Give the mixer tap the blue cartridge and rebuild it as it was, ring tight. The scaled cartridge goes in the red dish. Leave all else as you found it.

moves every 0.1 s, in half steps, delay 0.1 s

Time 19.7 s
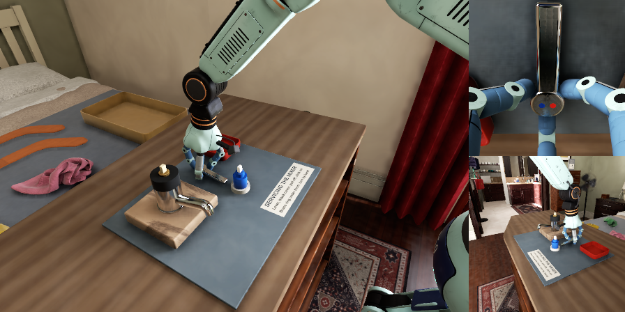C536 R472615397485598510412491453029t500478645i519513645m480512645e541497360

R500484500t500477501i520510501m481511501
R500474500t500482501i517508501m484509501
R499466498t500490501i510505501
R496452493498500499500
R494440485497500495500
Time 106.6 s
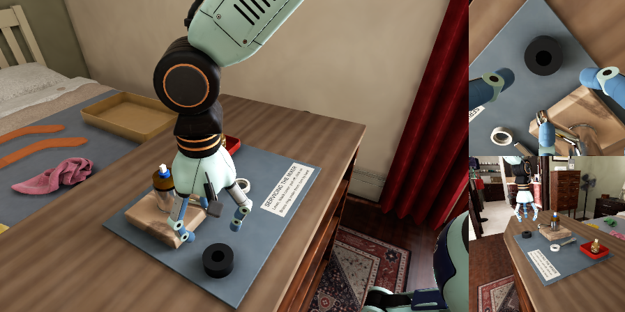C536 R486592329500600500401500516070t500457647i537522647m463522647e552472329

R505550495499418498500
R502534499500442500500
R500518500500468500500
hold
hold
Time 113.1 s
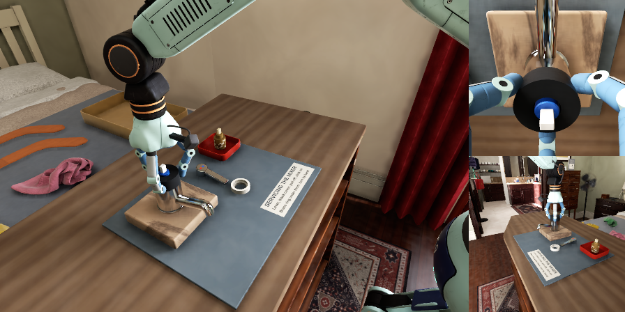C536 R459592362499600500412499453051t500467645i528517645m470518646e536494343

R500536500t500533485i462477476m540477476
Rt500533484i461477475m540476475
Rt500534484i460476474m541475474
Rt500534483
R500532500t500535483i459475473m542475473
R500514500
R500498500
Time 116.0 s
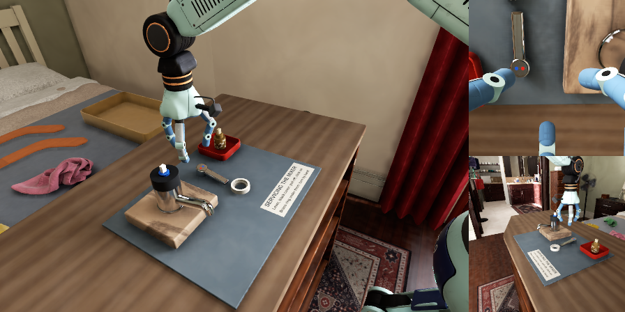C536 R469592389500600499411500454068t500458646i536521647m464521647e541493355

R514548540
R509538527
R506532515
R502518506
hold
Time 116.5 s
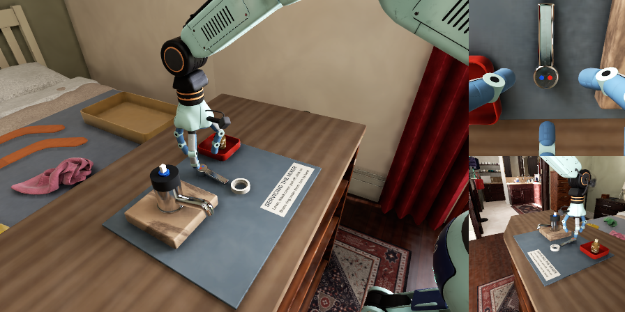C536 R472603397500600500411500454068t500458646i536521647m464521647e540500361

hold
hold
R502506499506500509500t500505500i495497500m505497500
R504514499511500518500
R505520497513500519500t500505500i495497500m505497500
R505526497513500519500t500504499i494496498m506496498
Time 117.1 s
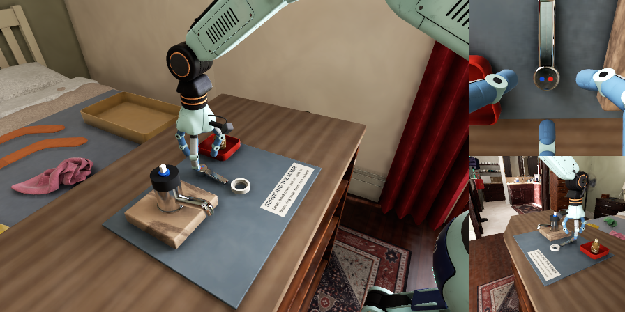C536 R472605397493600504411496454060t500462647i533520647m467520647e541496360

R501534498t500512497i484490495m516491495
R500538500t500501500i500499500m500499500
R501532502
R501520502
R500510500
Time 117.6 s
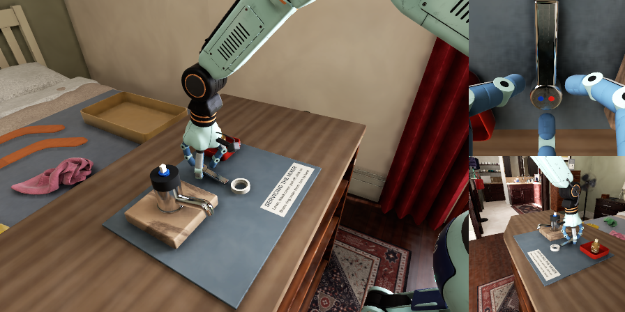C536 R473613397485598510412491454047t500467646i527515646m473515646e541496360

Rm499501500
Ri501501500
hold
Rt500505500i495497500m505497500
Rt500511500i490494500m510494500
Rt500511500i490494500m510494500
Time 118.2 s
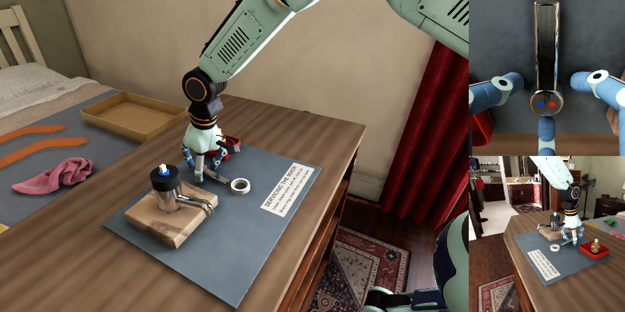C536 R472615397485598510412491454043t500470646i526515647m474515647e541497360

Rt500511500i490494500m510494500
Rt500510496i486492494m513493494
Rt500524487i470483480m529483480
R500498500t500531480i463479468m537479469
R500492500501500502500t500532480i462478467m537479468
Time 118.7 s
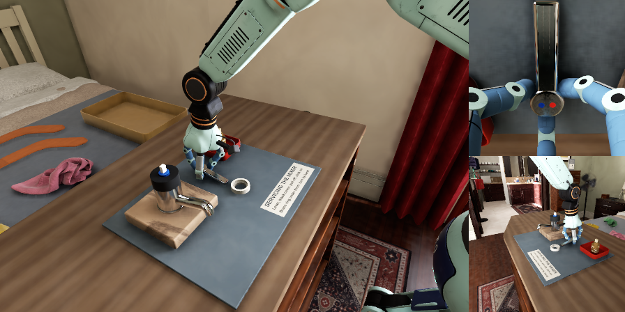C536 R472615397485598510412491454024t500480645i518510646m483510645e541497360

R500486500t500534477i460476462m539478464
R500478500t500535476i459475461m541477462
R499470498i459475460
R498462492499500496500m541477461
R494454485497500495500
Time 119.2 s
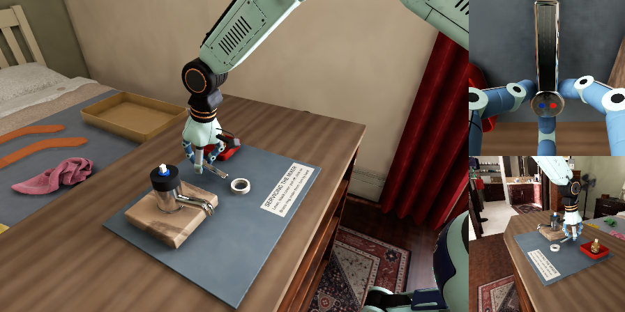C536 R473609397484598510412491454023t500480645i518510645m483510645e543494359

R489444474497500495500
R484436461496500493500
R479434450496500493500
R476432440496500493500
R475436436497498495500
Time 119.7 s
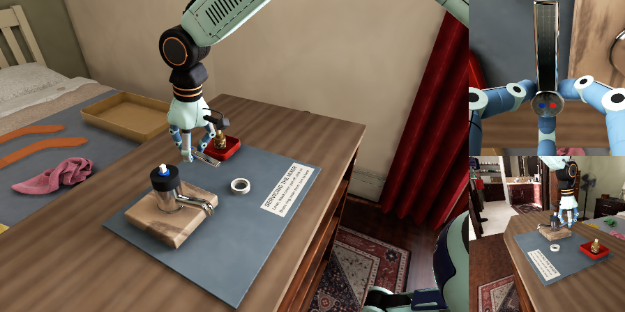C536 R468591385491599506411495454023t500480645i518510645m484510645e544487352

R472436433495498495500m540476462
R473446435494500493500
R476456438496500493500
R477470442497500495500
R481484449495500495500
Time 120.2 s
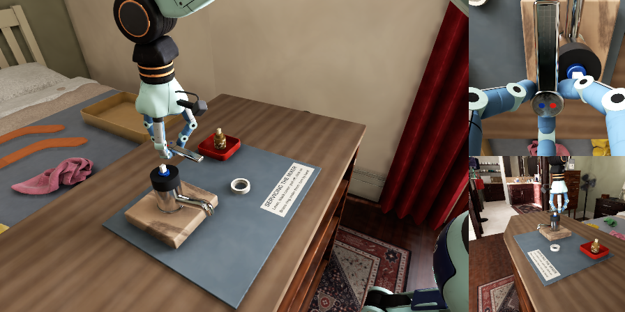C536 R461577367496600503412498453023t500480645i518510645m483509645e543485344

R487502466494498493500
R492514484497498495500
R496514493497500497500
hold
R500500500
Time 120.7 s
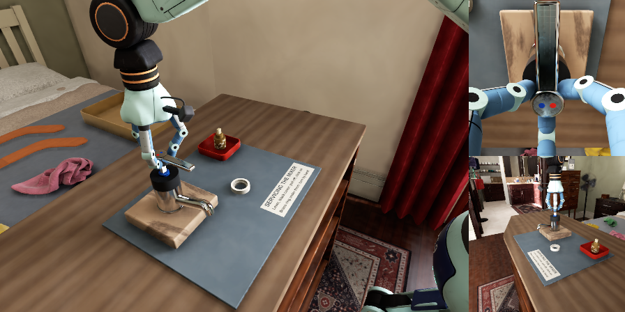C536 R459579362500600500412500453023t500480645i518510645m483509645e539489342

hold
R500502500
R501506502
R499510502
R499514502
R501514502
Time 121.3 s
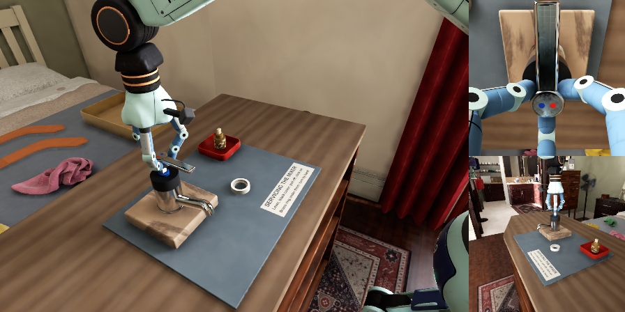C536 R459580362500600500412500453023t500480645i518510645m483509645e539489343

R500508500
R500502500
hold
hold
R500510500
R500520500
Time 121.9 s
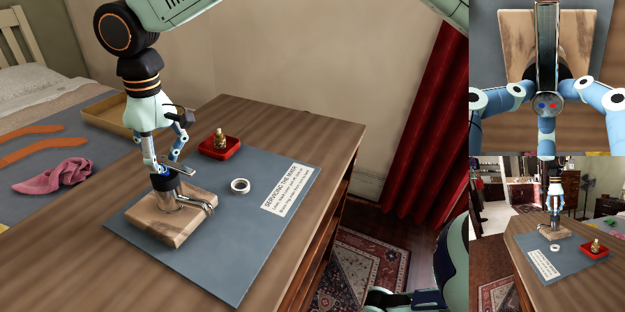C536 R459582362500600500412500453023t500480645i518510645m483509645e539490343

R500524500
R500526500
R502530499
R500536500t500535475i458476459m541477460
R500536500m542476459
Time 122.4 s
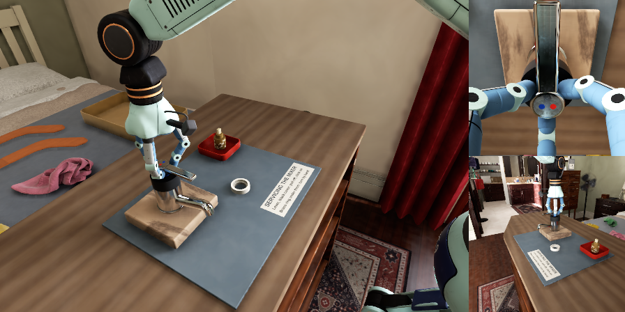C536 R459585362499600500412499453023t500481644i517511645m483510644e538491343

Rt500535475i457475459
hold
hold
R498514501
R498498501
R500496500
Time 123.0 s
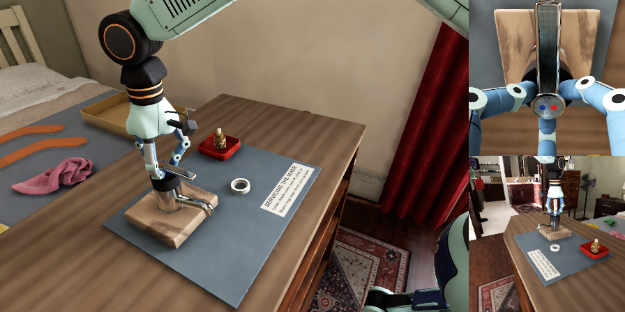C536 R459585362500600500412500453023t500481644i518511645m484510644e538491343

R500496500
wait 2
R500498500t500520489i474485483m525485483
R500500500t500501500i499500500m501500500
R500500500500502500500t500498500i501501500m499501500
R500500500t500496500i503502500m497502500
R500494500t500489500i509505500m490506500
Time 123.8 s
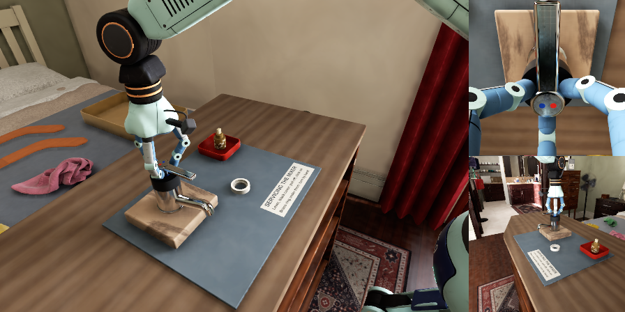C536 R459585362500600500412500453028t500479645i519512646m482511645e538491343

R500484500t500477501i519511500m480511500
R500474500t500483502i516509501m483509501
R502466499i510505501m490505501
R507456494
R514452490
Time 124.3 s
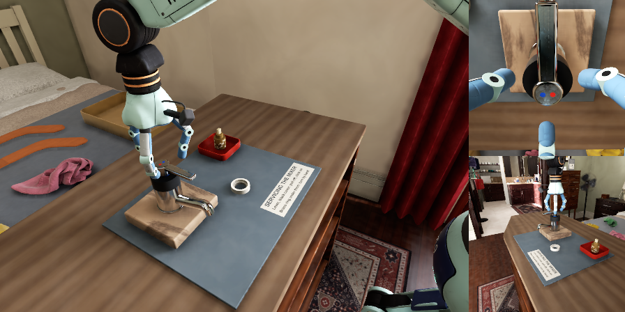C536 R459579362500600500411500454068t500458646i537521646m464521646e539489343

R521446486
R527442483
R527448483
R525456483
R521470486
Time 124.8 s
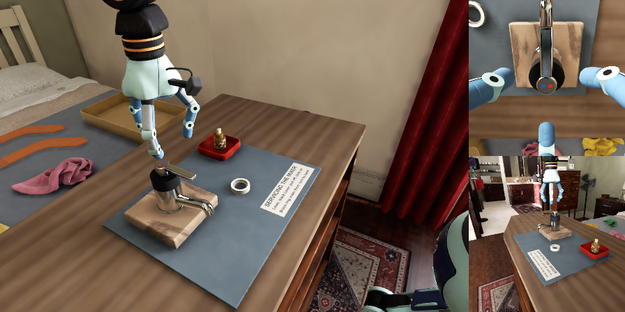C536 R466564358500600500411499454069t500458647i537522647m463521646e548477339

R516480490
R509492496
Rt500499500
R500500500
hold
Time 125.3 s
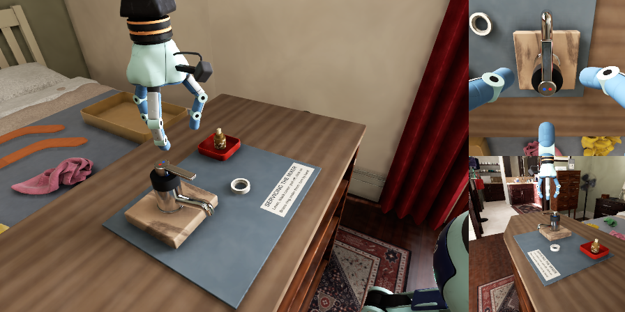C536 R469560356500600500411500454070t500457647i537522647m463521646e551475339

hold
hold
hold
hold
hold
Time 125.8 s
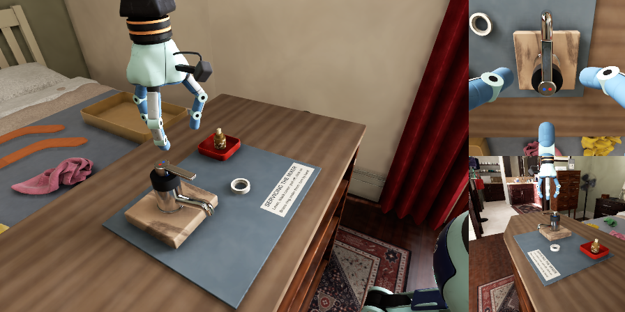C536 R469560356500600500411500454070t500457647i537522647m463521646e551475339

hold
hold
hold
hold
hold
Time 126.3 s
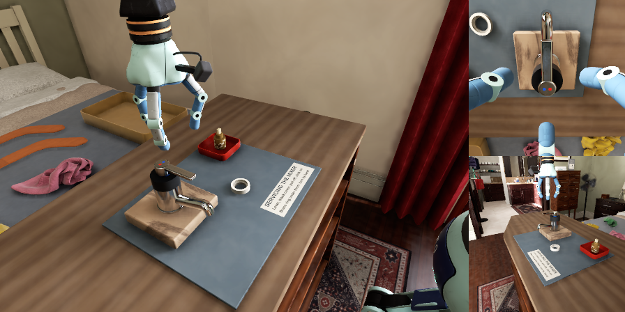C536 R469560356500600500411500454070t500457647i537522647m463521646e551475339

done
